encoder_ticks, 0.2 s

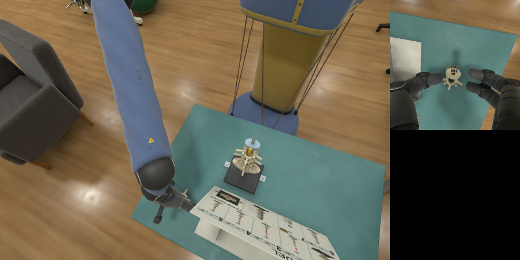R joints 93 6 -128 66 -57 16 -131, 907 -6 64, 0 -1 -100, 26 -96 1, 48, tips 0 -36 160, 15 35 161, -15 34 160. Torso joints 753. Base. Camera 927 216 871, -34 -36 -87, -57 81 -11
3101,2114,595,2799,1404,2234,558,48,0,-36,160,15,35,161,-15,34,160,753,0,0,2048

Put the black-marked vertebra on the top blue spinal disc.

3092,2113,593,2793,1414,2234,551,49,0,-36,159,15,35,161,-15,34,161,753,0,0,2048
